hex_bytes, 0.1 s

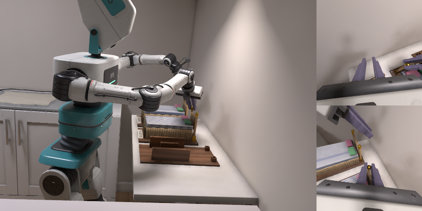R 222 403 1469, 29 74 61, 91 0 -42, 15. L 265 368 1612, 70 71 -10, -15 0 -99, 24. Base. Camera 1473, 3 27 96, 100 -10 0

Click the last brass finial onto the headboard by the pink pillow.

7FA80380080B8017F6C7E800800800800800800D01800800800
